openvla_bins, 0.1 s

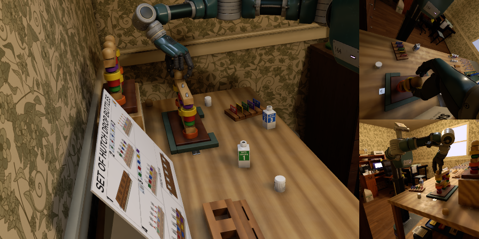R -1 -156 1169, 9 89 44, 89 13 -44, 40, tips 15 20 124, 24 74 125, 6 74 126, -10 40 66, -22 39 59. Base. Camera 572, -10 -89 -45

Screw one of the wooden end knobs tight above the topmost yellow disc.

128 128 128 127 131 129 74 128 133 128 128 123 128 128 123 128 128 128 128 128 128 128 128 128 128
